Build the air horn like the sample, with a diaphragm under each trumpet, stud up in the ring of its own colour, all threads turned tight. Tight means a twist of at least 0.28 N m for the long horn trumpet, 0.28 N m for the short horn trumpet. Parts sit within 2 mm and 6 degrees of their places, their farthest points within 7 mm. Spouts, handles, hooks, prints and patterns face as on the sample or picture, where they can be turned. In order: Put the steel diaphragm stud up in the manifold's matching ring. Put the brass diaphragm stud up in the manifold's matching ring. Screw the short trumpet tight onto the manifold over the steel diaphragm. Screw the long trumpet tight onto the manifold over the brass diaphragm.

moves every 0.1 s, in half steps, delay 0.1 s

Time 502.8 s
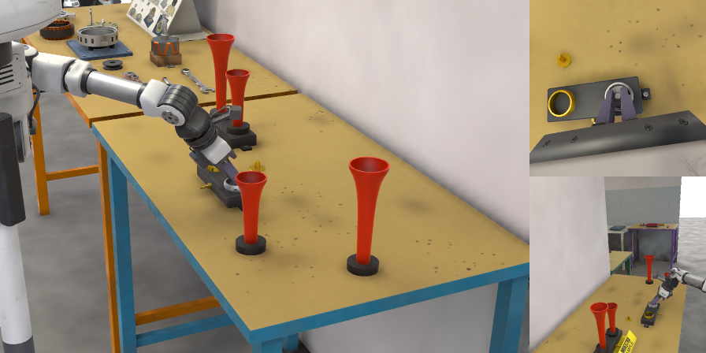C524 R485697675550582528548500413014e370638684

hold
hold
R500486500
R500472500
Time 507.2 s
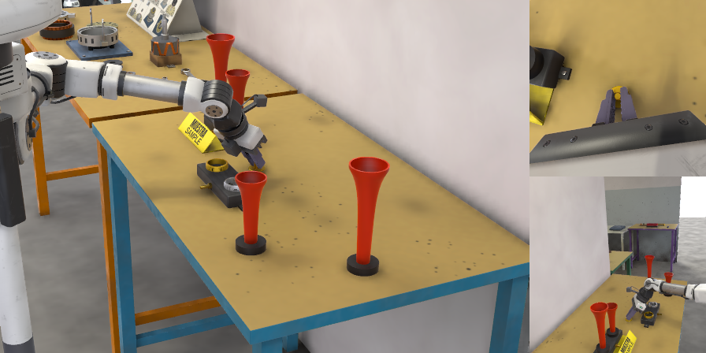C524 R495703717538582542574500433011e384642686

R495446495
R488426489
R472418476500498498500
R455424460
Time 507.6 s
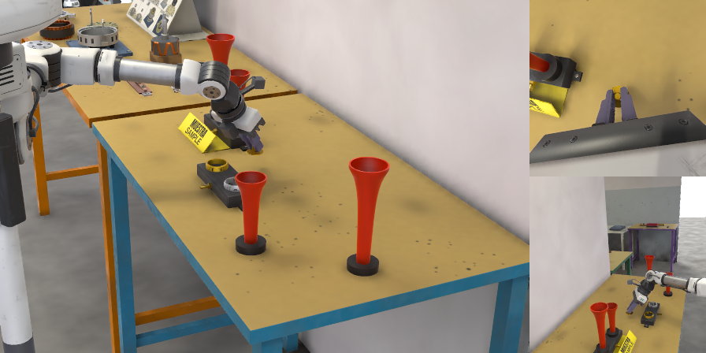C524 R492690714538582543574500433011e380635685

R439444448500498500500
R431464438500498502500
R426486433500498502500e433476486
R426504435500496500500
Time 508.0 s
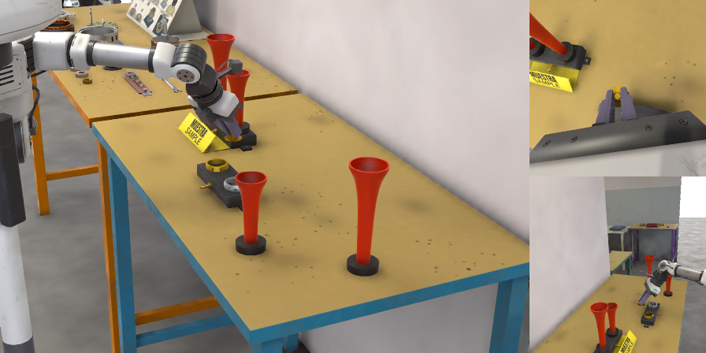C524 R478681701538582544575500434011e366628683

R430524442
R441540451
R458536465
R476524479
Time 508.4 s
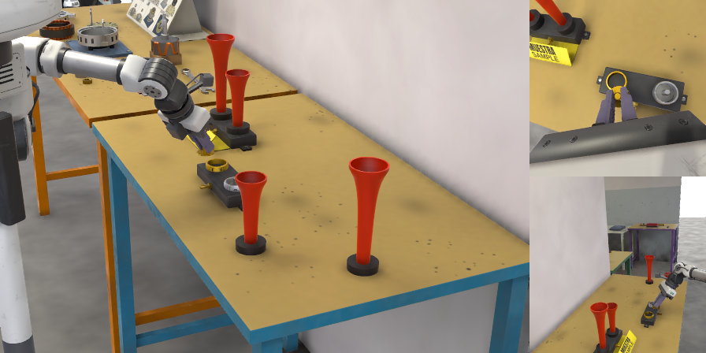C524 R466687691537582544576500435011e355630680

R490512490
R497504497
hold
hold
R507500508
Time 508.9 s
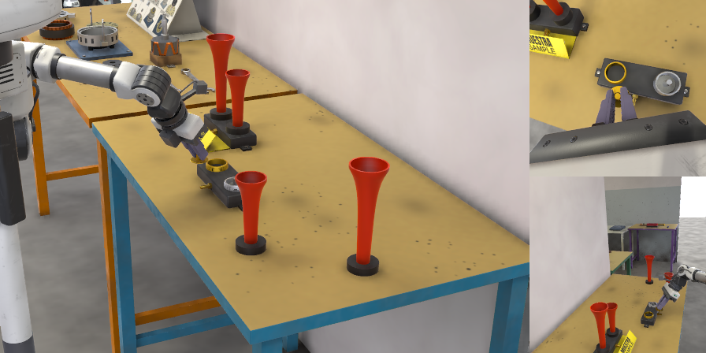C524 R464689689537582544576500435011e354631680

R515502517
R526504532
R532504540
R532510540
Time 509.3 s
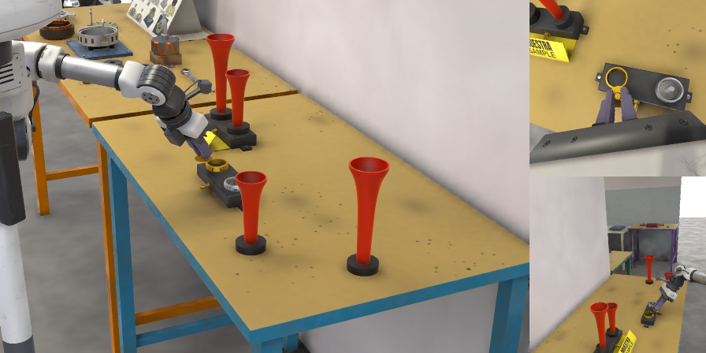C524 R468689694537582544576500435011e358632681

R527514534
R516520522
R507524508
R500522500
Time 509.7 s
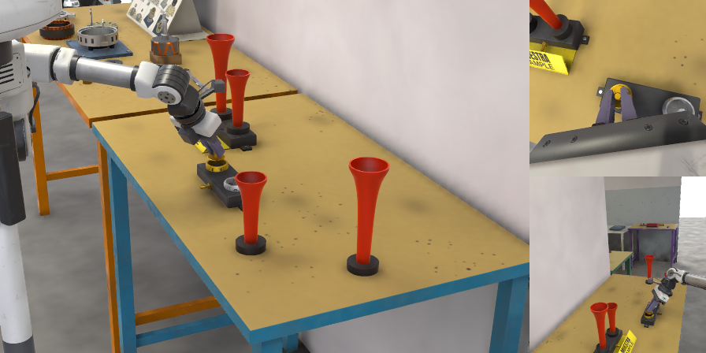C524 R473693700537582544576500435011e362635683

R500518500
R498516500
R500514500e502500500
hold
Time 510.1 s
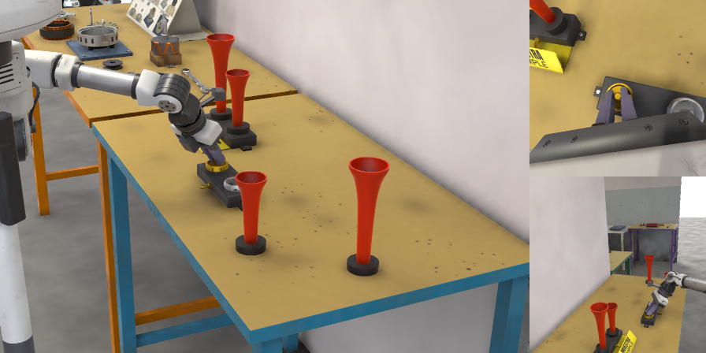C524 R473697700537582544576500435011e362637683

hold
hold
R498500500500498500504
hold
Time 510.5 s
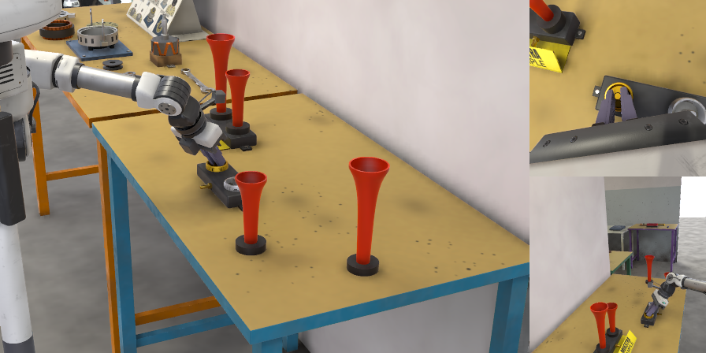C524 R473698700537582544577500436011e362636683

hold
hold
hold
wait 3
R500486500
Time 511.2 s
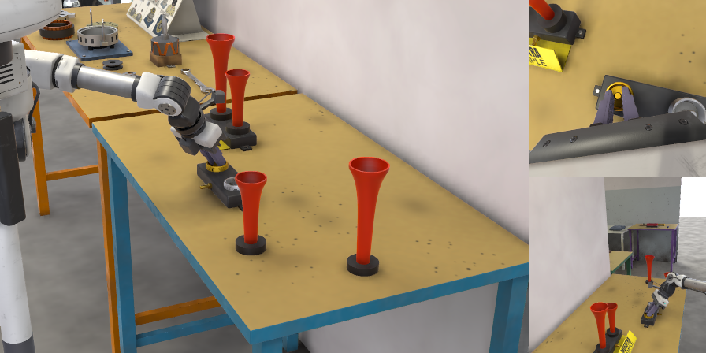C524 R473698700537582544577500436015e362636683

R500472500
R500462498
R504460493
R508464471496498501500
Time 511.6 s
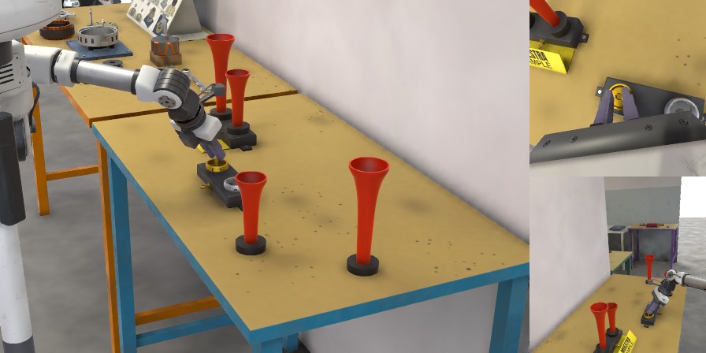C524 R473691700537582544577500436015e362633683

R516466446490492500510
R521468423482482500500
R524470405473474502523
R525472403471472504500
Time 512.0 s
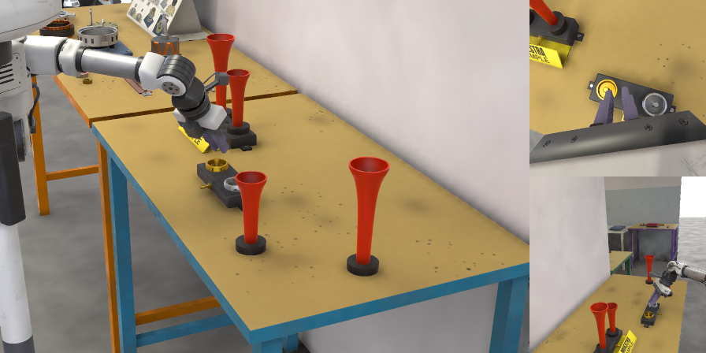C524 R476684687533586539582494444015e371629684

R523474411474472505532
R518478424479476504500
R516480432481478504521
R519478422478474506500
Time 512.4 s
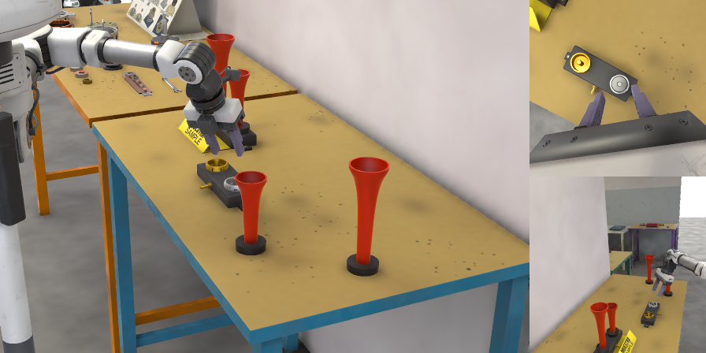C524 R481679669524593529592488463055e384627685

R524474407476470507517
R526472397476468509500
R526472395475466511507
R524470395475464511500
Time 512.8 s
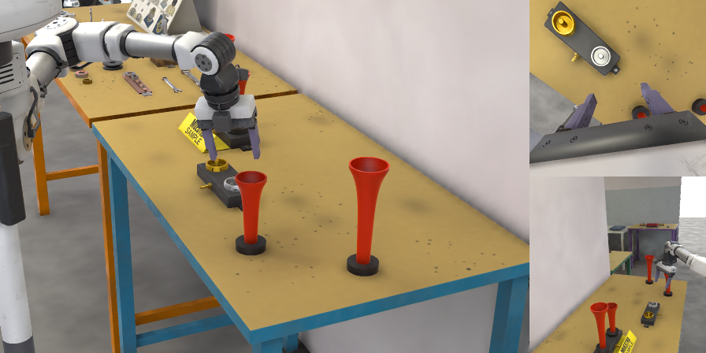C524 R486673649513598516599489487084e402623683

R524472395477464511500
R526474399481468512500
R523478409485474511500
R516488434491486506500
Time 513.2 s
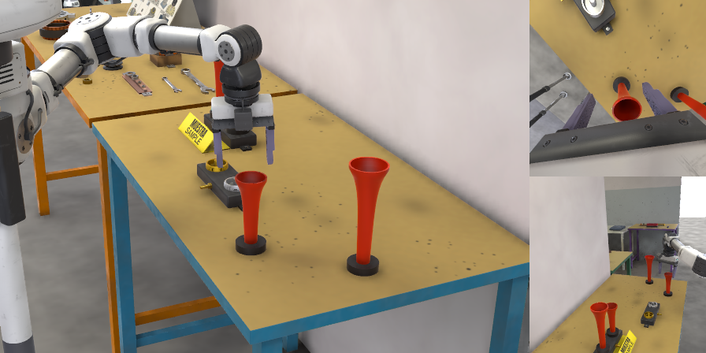C524 R491667627502600503599498513084e419620677

R511498459495494503500
R506500483
hold
R500500500
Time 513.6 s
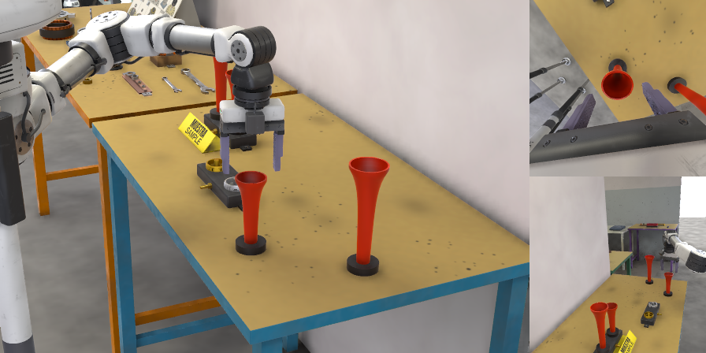C524 R493666619500600500598500518084e423619675

hold
R500502500500500500497
R500508502
R499516506
R499528506500500500492
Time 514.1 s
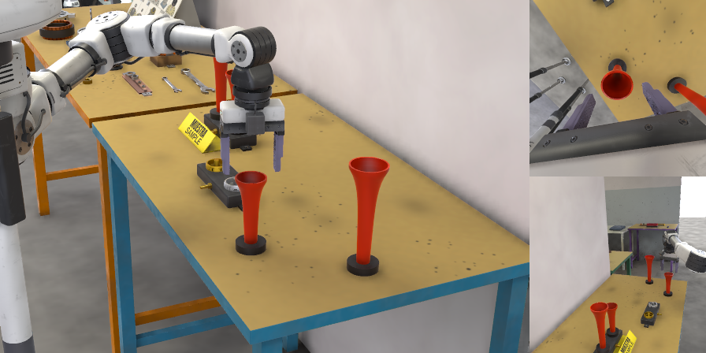C524 R493667619500600500598500518084e423620675

R499536506500500500492
R499534504
R500524502
hold
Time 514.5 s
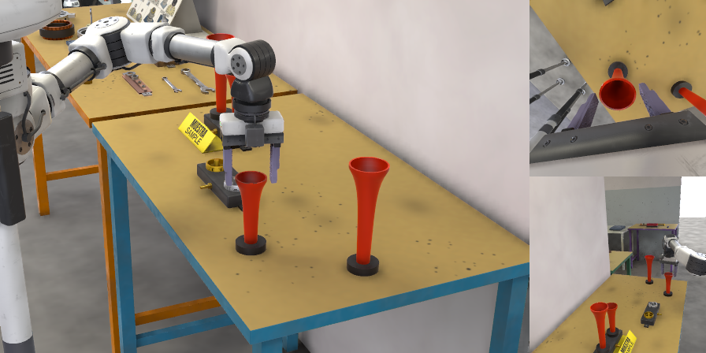C524 R493674620500600500598500518073e422623676

R500502500
hold
hold
R500500500500500500482
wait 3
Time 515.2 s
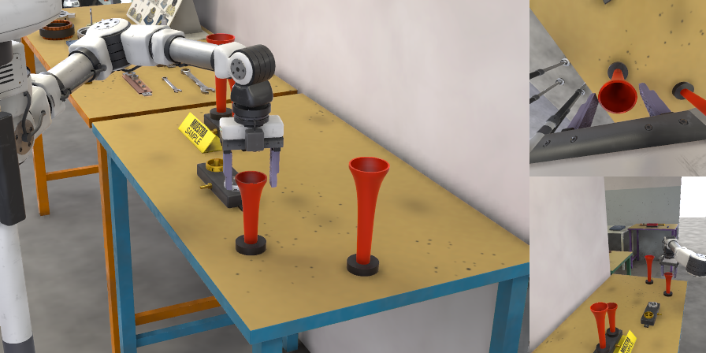C524 R493675620500600500598500518073e422623676

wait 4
R500500500500500500497
R500500500500500500497
R500500500500500500497
R500500500500500498497
R500500500500500498497
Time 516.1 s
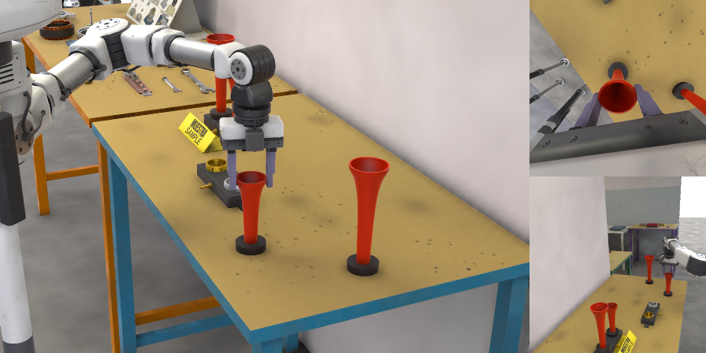C524 R493675620500600500598500518058e422623676

R500500500500500500497
R500494500500500500497
R500482500500500500497
R499464514500492500497
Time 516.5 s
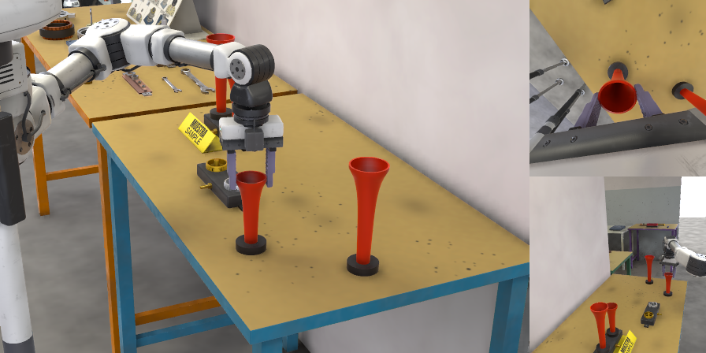C524 R493674620500600500598500518058e422622676

R497446534500478500497
R494444558500464500497
R489456581500456500497e450482514
R487472598500452500497e445494517
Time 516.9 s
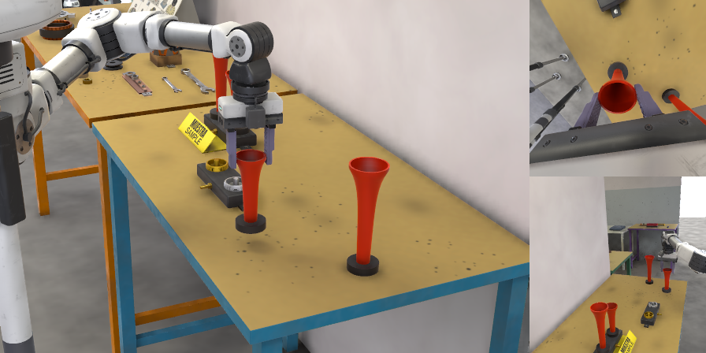C524 R492664629500600500593500537058e414617678

R488484604500450502497
R489490602500452502497
R488494594500456500497
R490496576500466500497
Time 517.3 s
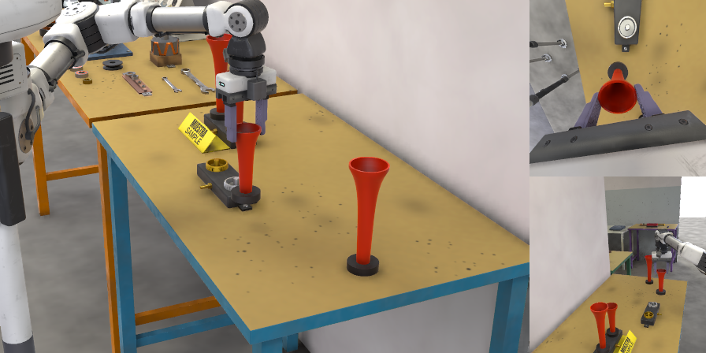C524 R489660651500600500574500567058e404616681

R495498552500482500500
R498498528
hold
hold
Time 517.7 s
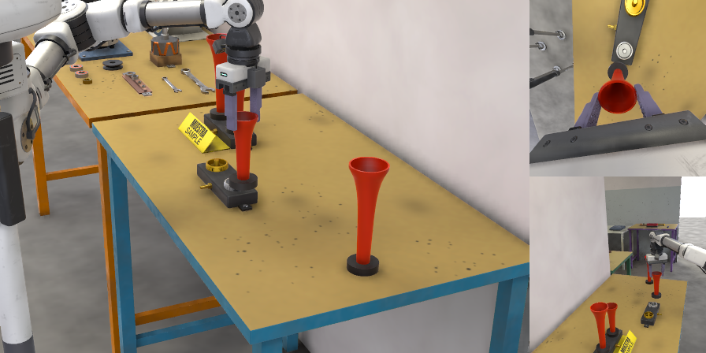C524 R488660661500600500565500576058e401615681

hold
R498502512
R492504529500498500500
R484506548
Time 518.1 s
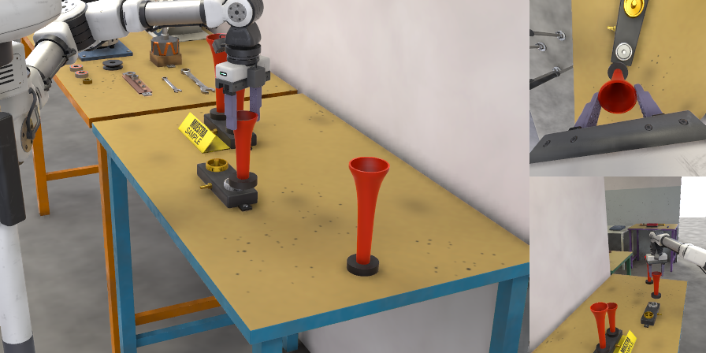C524 R488660663500600500566500576058e400616681

R482508557
R485512550
R491518535
R494520517
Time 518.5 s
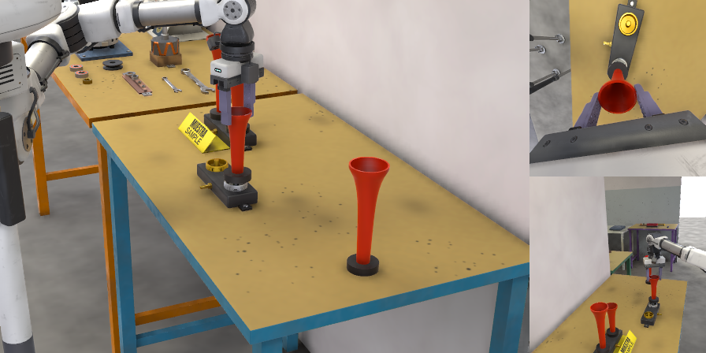C524 R484662673500600500565500576058e395618683

R497520505
R500516502
R500514502
R500508502502500498506
